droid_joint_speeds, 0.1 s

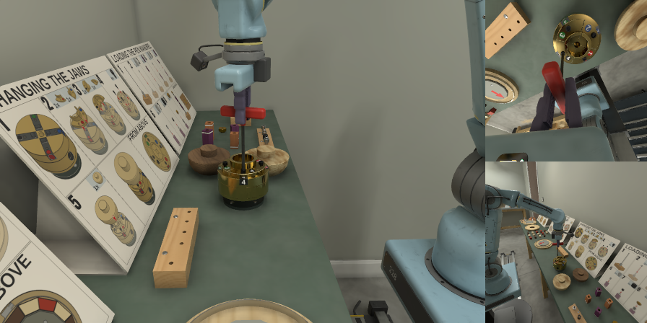R joints -8 12 -26 102 -17 79 158, 476 -104 189, 0 0 -100, -34 -94 0, 15. Torso joints 434. Camera 493 474 350, -2 -92 -40, -100 3 -1

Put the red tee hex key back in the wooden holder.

[0.07, 0.05, 0.31, -0.18, -0.12, 0.16, -1.45, 1.00, 0.000]
